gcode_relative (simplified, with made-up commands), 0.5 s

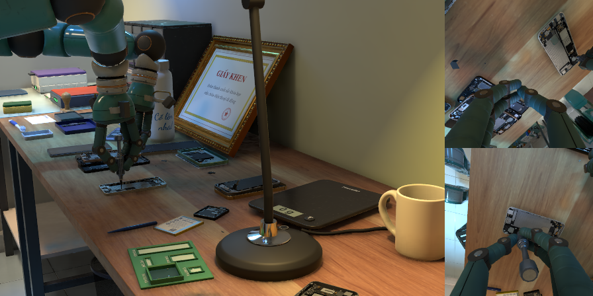R 509 -84 58, 0 0 -100, 95 31 0, 3, tips 0 -9 145, 12 9 146, -12 13 145. L 580 46 55, -29 -12 -95, -70 -65 29, 0, tips 0 6 145, 12 -4 146, -12 -3 146. Base. Camera 172 -1256 391, 43 87 -25, 90 -45 -2

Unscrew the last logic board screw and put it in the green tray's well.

T1 G91 G1 X-1.2 Y-1.5 Z-1.4 A0.0 B-0.2 C35.0 S0.0
